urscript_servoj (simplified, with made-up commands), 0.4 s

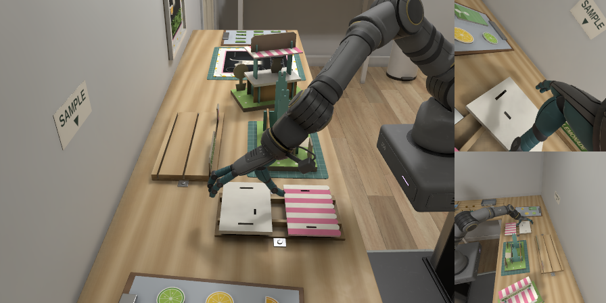R joints -5 43 40 82 -70 48 74, 570 258 872, 2 -2 -100, 100 -2 2, 81, tips 13 -29 91, 18 107 93, 3 109 92. Torso joints 468. Base. Camera 609 879 1385, 0 -84 -55, -100 1 -1
servoj([-0.0897, 0.7547, 0.6912, 1.4308, -1.2276, 0.8306, 1.2954])
rq_move(0)
set_thumb([0.013, -0.029, 0.091])
set_index([0.018, 0.107, 0.093])
set_middle([0.003, 0.109, 0.092])
set_torso([0.468])
set_base([0.000, 0.000, 0.0000])

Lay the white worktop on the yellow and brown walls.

servoj([-0.1108, 0.8027, 0.6465, 1.4504, -1.2820, 0.7744, 1.3659])
set_thumb([0.013, -0.025, 0.095])
set_index([0.018, 0.102, 0.097])
set_middle([0.003, 0.104, 0.096])
